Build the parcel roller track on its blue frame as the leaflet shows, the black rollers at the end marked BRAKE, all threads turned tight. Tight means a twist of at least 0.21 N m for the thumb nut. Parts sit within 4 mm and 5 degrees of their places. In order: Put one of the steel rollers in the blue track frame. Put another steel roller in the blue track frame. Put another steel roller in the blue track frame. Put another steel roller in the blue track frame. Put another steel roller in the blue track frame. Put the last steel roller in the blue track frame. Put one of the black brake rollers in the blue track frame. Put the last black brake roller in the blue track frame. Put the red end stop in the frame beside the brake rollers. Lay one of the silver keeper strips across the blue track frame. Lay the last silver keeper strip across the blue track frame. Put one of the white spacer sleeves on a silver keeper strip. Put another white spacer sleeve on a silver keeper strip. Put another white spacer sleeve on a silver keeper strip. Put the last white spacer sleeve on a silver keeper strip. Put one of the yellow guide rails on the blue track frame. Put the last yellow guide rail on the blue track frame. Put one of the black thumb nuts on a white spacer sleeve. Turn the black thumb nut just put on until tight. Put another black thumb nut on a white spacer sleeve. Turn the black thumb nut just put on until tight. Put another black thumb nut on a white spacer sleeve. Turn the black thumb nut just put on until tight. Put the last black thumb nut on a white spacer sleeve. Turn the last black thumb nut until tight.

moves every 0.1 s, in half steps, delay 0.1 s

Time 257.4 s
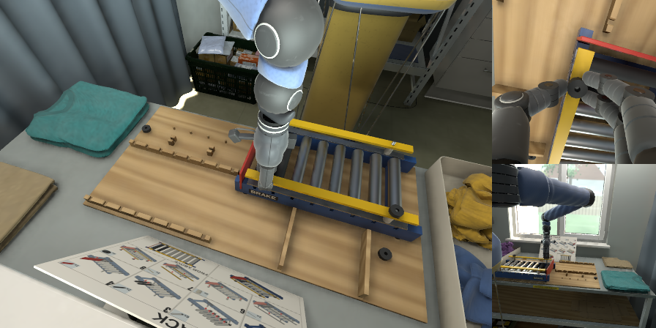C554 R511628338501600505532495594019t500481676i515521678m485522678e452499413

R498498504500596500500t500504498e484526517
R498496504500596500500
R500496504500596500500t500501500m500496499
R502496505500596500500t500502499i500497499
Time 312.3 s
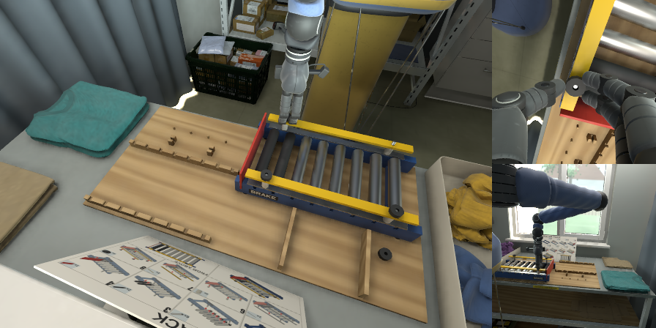C554 R530627392500600501491501400024t500476677i515521677m485524678e440503431

R502498501500472500500t500498500
R502496501500440500500i500502501
R502496501500420500500e499488502
R500498500500412500500
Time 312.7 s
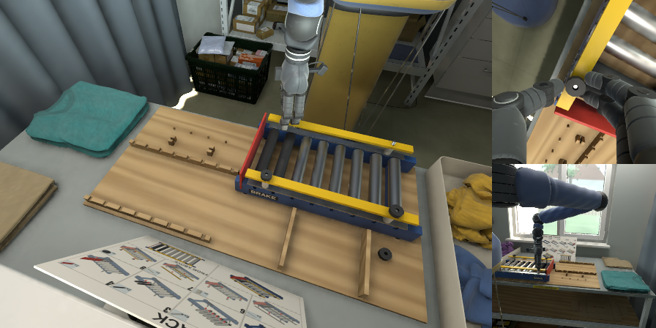C554 R530627392500600501522501402029t500473677i515525677m485525678e440501431

R500498500500410500500i500501500
R501498503500410500500e498492504
R502498501500408500500
R503496499500408500500
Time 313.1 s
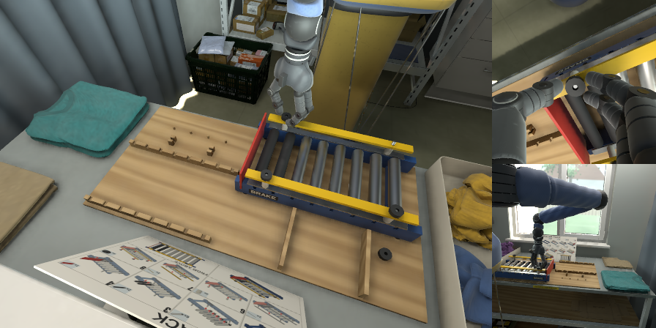C554 R529627392500600501580501440030t500473677i515526678m485525678e440500430

R503498499500410500500e498498504
R503498499500410500500
R503496499500408500500e499492502
R503496499500408500500
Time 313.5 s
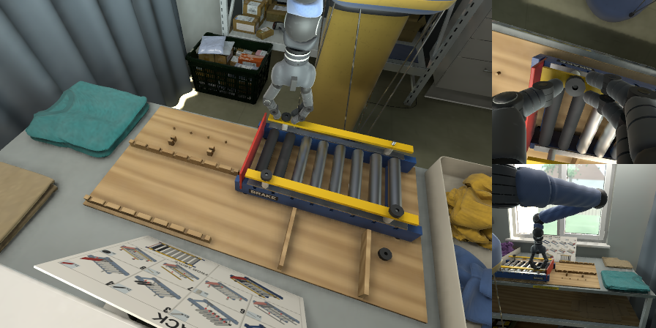C554 R529628392500600501600500506030t500473677i515526678m485525678e440498430

R503498499499410502500e500496500
R504498502500410500500
R504496502500408500500e498494504
R503498499500406500500
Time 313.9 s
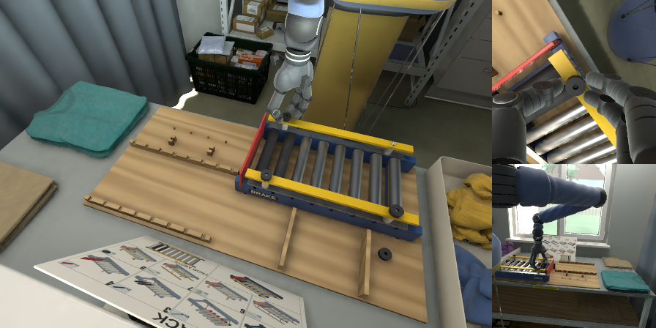C554 R530627391500600501572499569030t500473677i515526678m485525678e441497429

R504498500500406500500e500490500
R504498500500406500500
R504496500500404500500
R505498504500404500500e499492502
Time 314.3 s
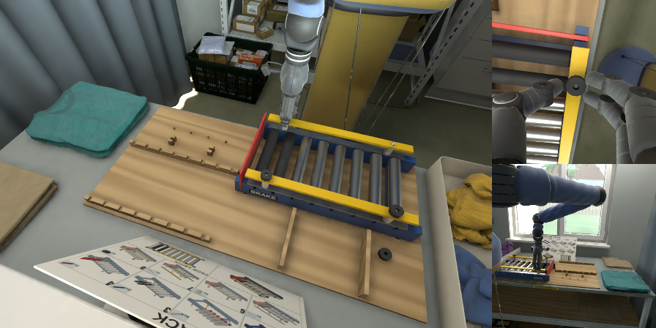C554 R530628391500600501507499600030t500473677i515526678m485525678e442495428

R505498504500406500500
R504498502500406500500
R504496500500404500500e499492502
R504496502500404500500
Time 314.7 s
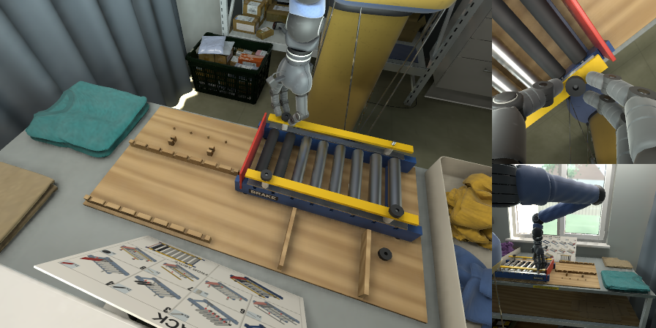C554 R530628391500600501446499584030t500473677i515526678m485525678e442494427

R505496504500406500500e498492504
R503498503500406500500
R503498503500408500500e498496504
R503496503500408500500
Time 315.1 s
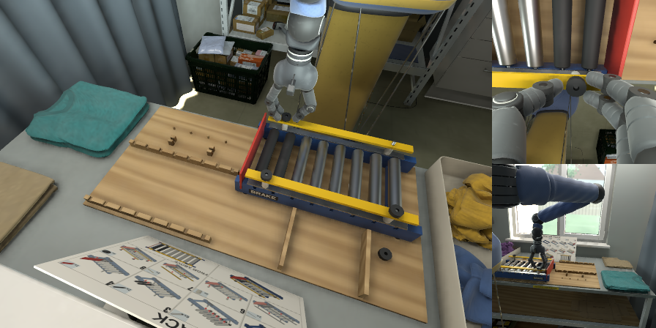C554 R531628391499600501401499517030t500473677i515526678m485525678e444491426

R501496503500408500500e498490504
R501498503500410500500
R504498502500412500500
R503498503500416500500e498498506
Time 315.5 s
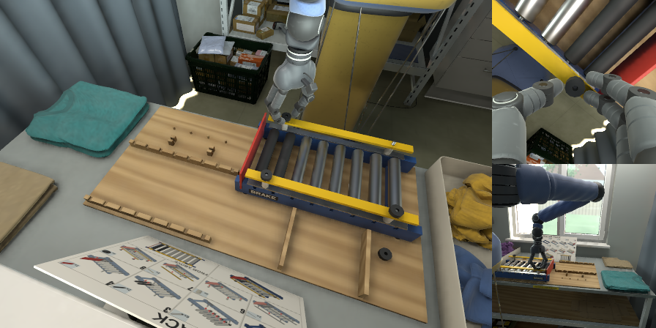C554 R530627392500600501410500457030t500473677i515526678m485525678e444489425

R501496503500438500500t500506500i500496500m500495500
hold
R504498502500494500500t500506500i500496500m500495500
Rt500500499i500496501m500495500
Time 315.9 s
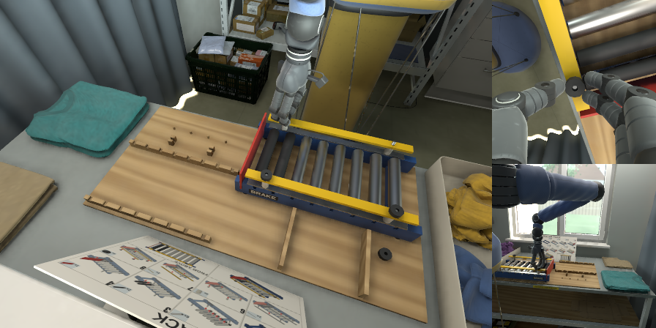C554 R530627392500600501438500422023t500477677i515523678m485522678e444488425

R502498501i500496501m500499500
Ri500495500
Ri500494499m500500499
Rt500499500i500494499
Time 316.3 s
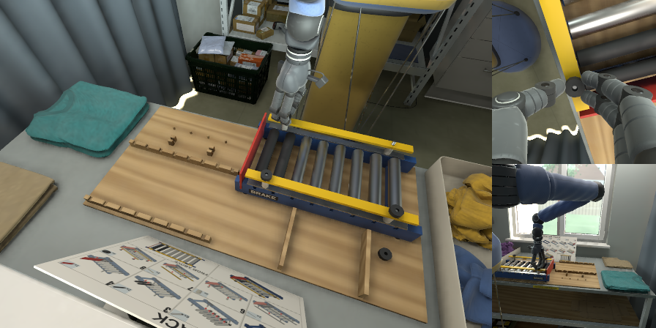C554 R530627392500600501438500422021t500476676i515519679m485521679e444488425

Rt500503499i500497499m500496499
Rt500512496i500492497m500490497
Rt500517494i500487495m500486496
Rt500514495i500488495m500488496
R504496502500518500500t500514495i500487495m500487496
R504496502500552500500t500515495e498504504
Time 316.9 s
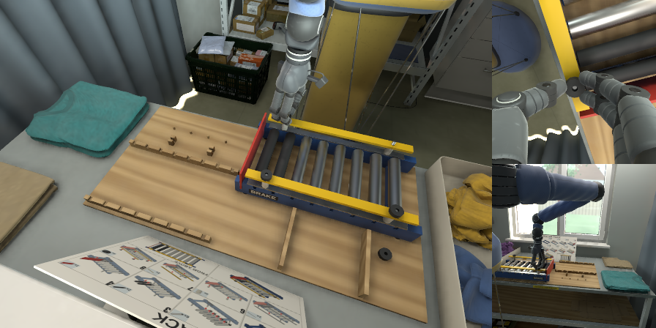C554 R530628392500600501436500423017t500478676i515516678m485519678e444489425

R502496501500576500500t500516494i500486495m500486495
R502496501500588500500t500518493i500484494m500484494
R502496501500592500500t500520492i500483493m500483494e494508508
R502498501500592500500
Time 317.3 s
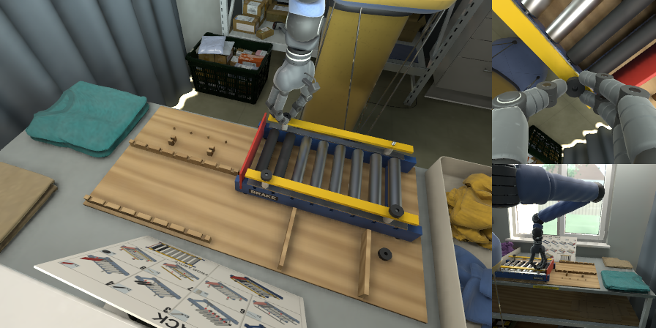C554 R530628392500600501404500472016t500479676i515516678m485519678e444490426

R502496501500592500500
R502496501499592502500e495512507
R502498501499592502500
R502496501500594500500e493510510
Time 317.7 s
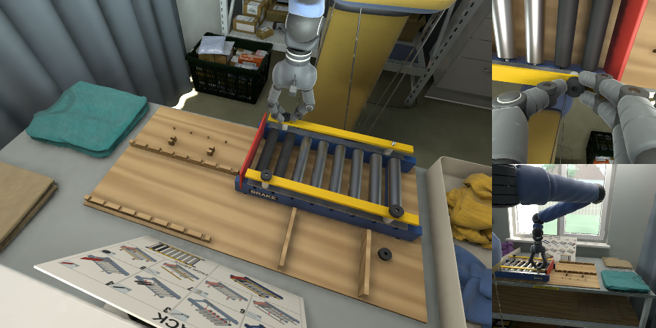C554 R530628391499600501409499541016t500479676i515516678m485519678e443492426

R501496503500594500500
R501498503500592500500e493510510
R501496503498592499500
R501496503497592501500e493508510
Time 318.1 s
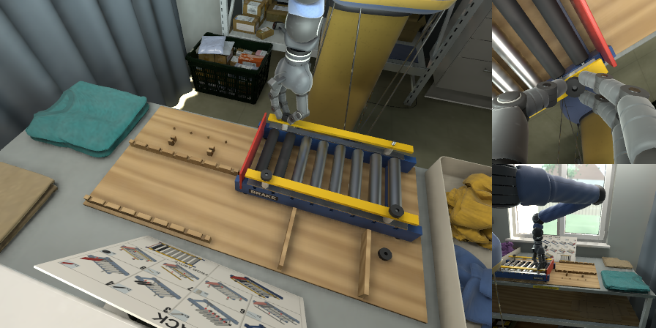C554 R530628391500600501459499591016t500479676i515515678m485519678e442494428

R501496503499592502500
R502496501500592500500
R501496503500594500500e493512512
R501496503500594500500
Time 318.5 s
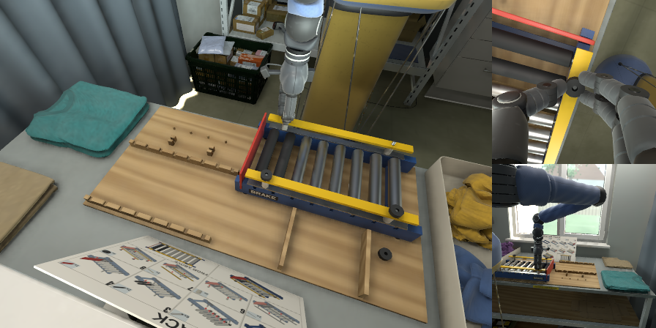C554 R529628392500600501520499598016t500479676i515515678m485519678e441496429

R501496503500592500500e497506507
R501496503499592502500
R503498503499592502500
R503496503500592500500e493506510
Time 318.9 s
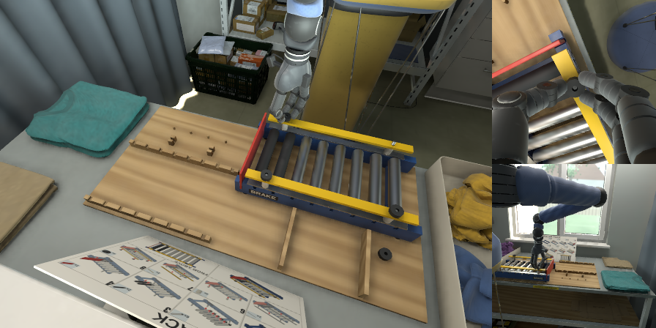C554 R529628392499600501579500561016t500479676i515515678m485519678e441497429

R503496503500594500500
R503498503499592502500
R503496503499588502500
R503496503500582500500
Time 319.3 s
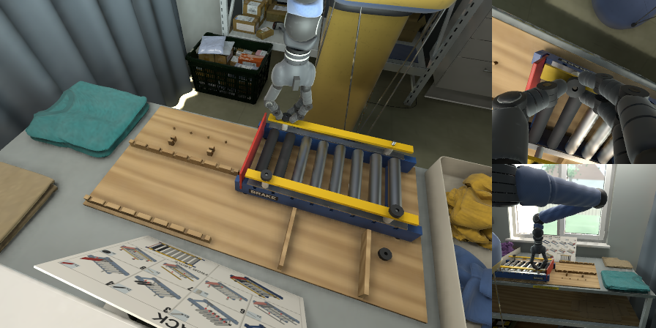C554 R530628392499600501599501486015t500479676i515515678m485519678e440500430

R503498503500572500500
R503496503500560500500e498494504
R502496501500544500500i500485494m500482493
R502496501499530502500
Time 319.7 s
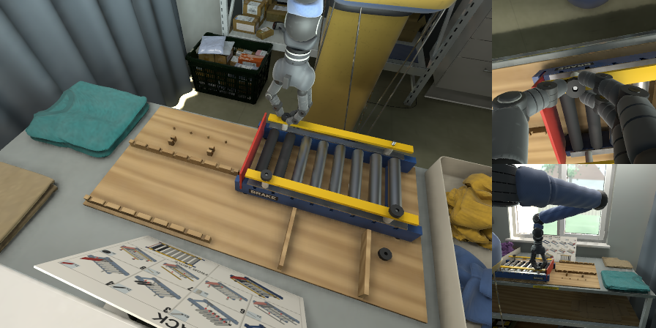C554 R530628393500600501580501440015t500479676i515515678m485519678e440500431

R502496501499516502500
R502496501500506500500
hold
hold
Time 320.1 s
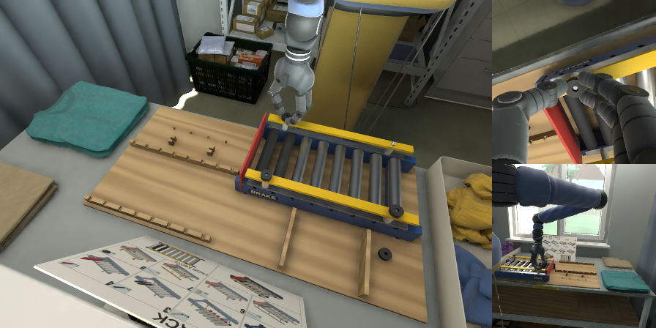C554 R530628393500600501574501432015t500479676i515515678m485519678e440500431

R502496501500526500500
R504496502500548500500
R504496502499546502500
R504496502499534502500
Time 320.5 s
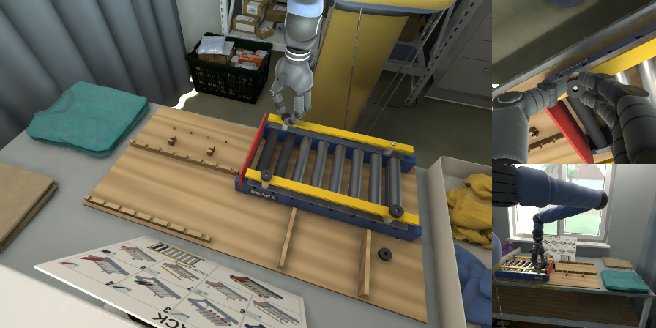C554 R530628393500600501561501421015t500479676i515514678m485519678e440501431

R502496501500524500500e498498504
R502496501500516500500
R502496501500510500500
Ri500487494m500480491
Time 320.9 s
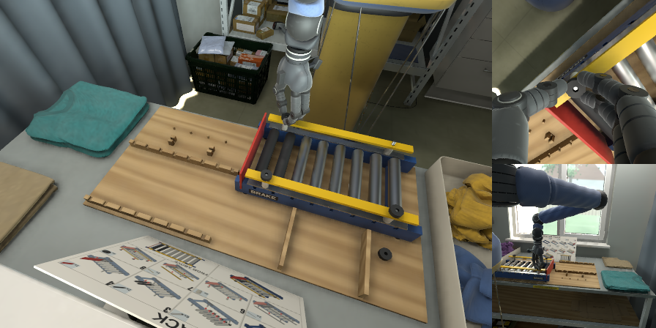C554 R530628393500600501545501411015t500479676i515513678m485520678e440501431

hold
hold
R503496499500524500500
R503496499500546500500
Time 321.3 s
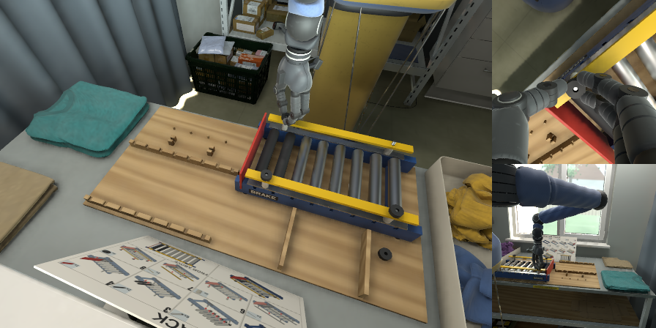C554 R531628393500600501538501407015t500479676i515512677m485521678e440501431

R502496501499544502500i500490496m500479492
R500496500499532502500t500520491m500477491
R500496500500522500500
R497496501500516500500m500475490e495496507
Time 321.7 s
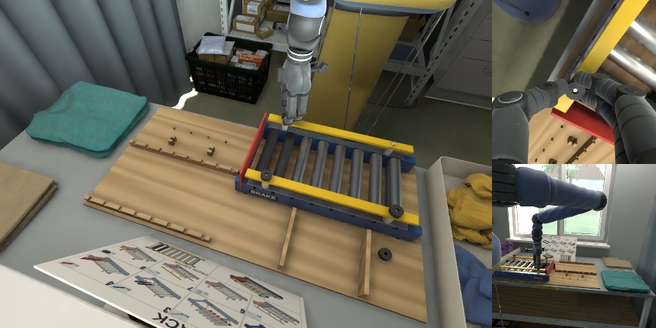C554 R531628393500600501514501401013t500480676i515509676m485522678e440503430

R497496501
Ri500495498m500474490
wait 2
Rt500510496i500497499m500486496
Rt500499500i500500499m500499500
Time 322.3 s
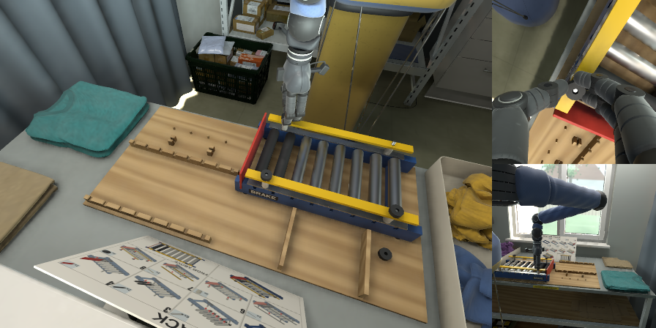C554 R531628393500600501511501401013t500480676i515509677m485523678e440502430

Rt500498500i500501500m500501500
Rt500497500i500503500m500502500
Rt500497500i500504500m500503500
Rt500494500i500513500m500505499
Rt500496500i500519501m500505499
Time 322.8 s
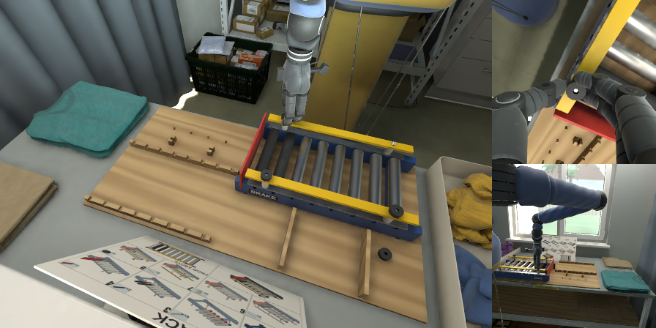C554 R531628393500600501510501401019t500477676i515510676m485526679e440502430

Rt500497501i500521502m500502500
Ri500518502m500498500
Ri500504501
R504484500t500499500i500498500m500498500
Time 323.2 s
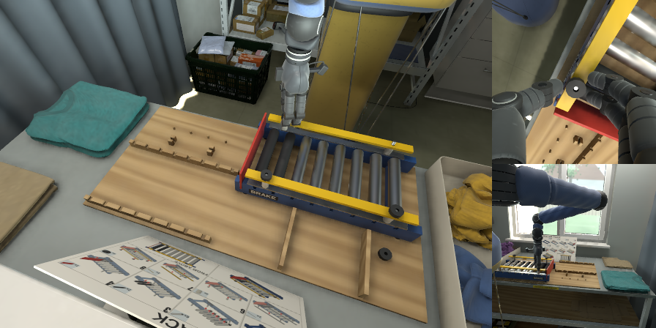C554 R530628393500600501510501400035t500472677i515532678m485528678e440502430

R508464497i500495500
R513444484
R525426467500496500500
R536432446500484500500e533434458
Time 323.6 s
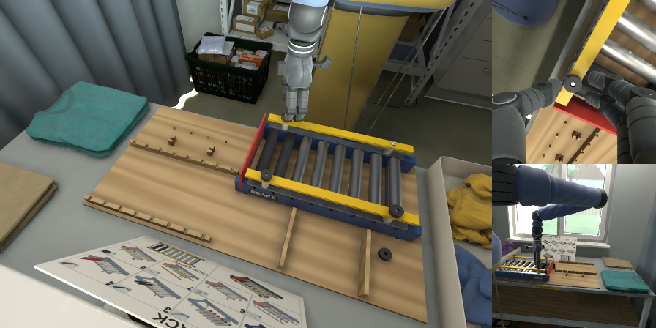C554 R531621391500600501510501401034t500472677i515528678m485527678e440498430

R547456424500466500500e554428434
R553478411502452501500e556456428
R553490410501446498500e553484436
R553498411499444497500e554496438
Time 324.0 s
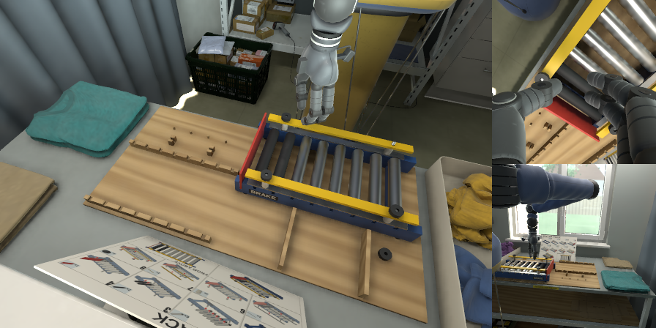C554 R542611372500600501538501408033t500471677i515528678m485527678e455484412

R553498411499444497500e556496439
R554496412499444497500e560494441
R555496410498444499500
R555498410498444499500
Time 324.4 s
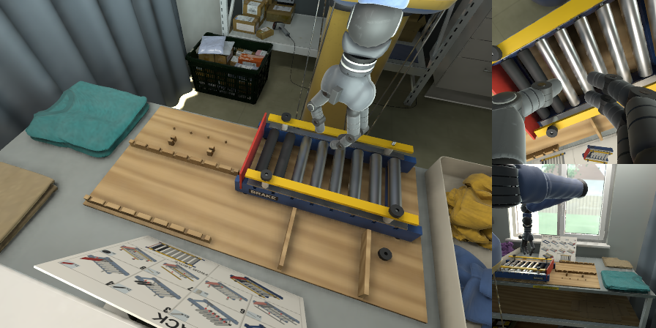C554 R552611354501600502570501429033t500471677i515528678m485527678e465483401

R553498410501444498500
R553498410501444498500e575492445
R555498410498444499500e582490445
R554496412498444499500e585490449
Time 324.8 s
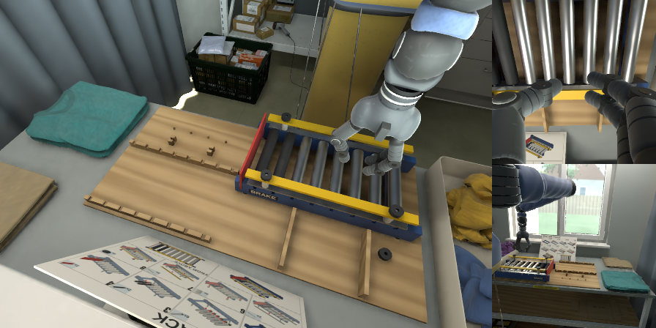C554 R564611333502600504594500465033t500471677i515528678m485527678e482481387

R553496411500444500500e584506451
R553502410498444499500
R552514413498446499500
R548534423500456500500
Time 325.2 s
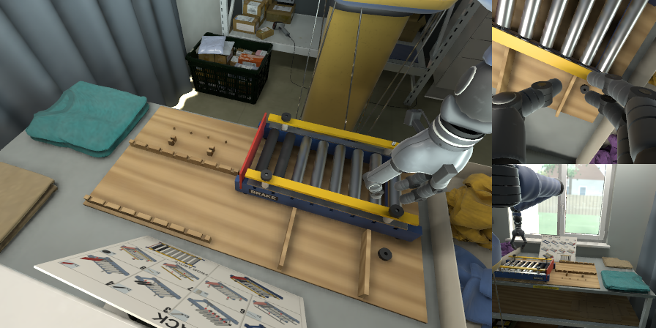C554 R577612310501600505599499513033t500471677i515528678m485527678e508481374

R541558435500468500500
R531580452497480501500
R520592469e551568478
R512584481497498501500e539564484
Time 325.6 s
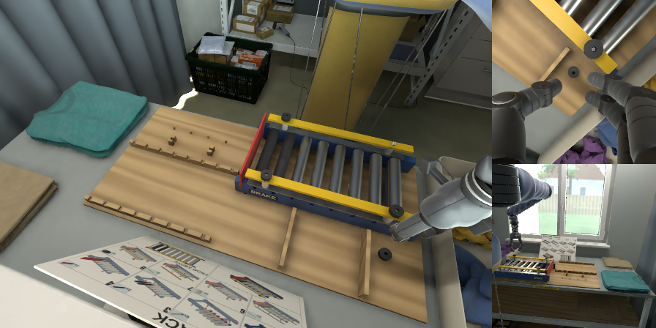C554 R584626297499600507594498534033t500471677i515528678m485527678e524493367

R507562488e527550488
R506538496e516536494
Re504518495
R503502503
